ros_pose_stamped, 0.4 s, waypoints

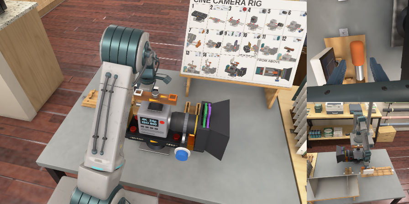R 577 5 88, 0 0 -100, -100 1 0, 50. Base. Camera -112 -196 795, 68 18 -71, 23 -97 -2
pose: {position: {x: 0.5766, y: 0.0054, z: 0.0880}, orientation: {x: 0.705, y: -0.709, z: 0.002, w: 0.000}}
gripper: {position: 0.0503}
base: {forward: 0.0000, left: 0.0000, turn_left: 0.000}

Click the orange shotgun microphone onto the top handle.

pose: {position: {x: 0.5764, y: 0.0059, z: 0.0546}, orientation: {x: 0.705, y: -0.709, z: 0.001, w: 0.001}}
